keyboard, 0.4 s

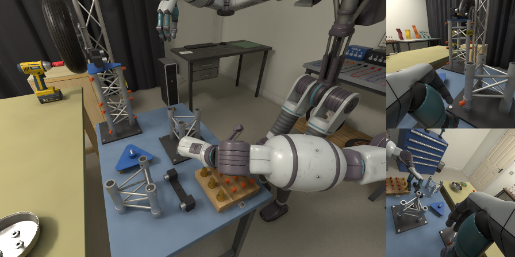R -109 147 933, 0 100 0, -41 0 -91, 44, tips 21 26 153, 34 90 154, 9 90 154. L -10 480 493, -5 82 57, 95 21 -23, 12, tips 21 -35 153, 23 -81 155, 9 -55 93. Base. Camera 1283, 0 60 80, 100 1 0

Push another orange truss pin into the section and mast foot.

L> d38 r36 s3 k7 e10 j11
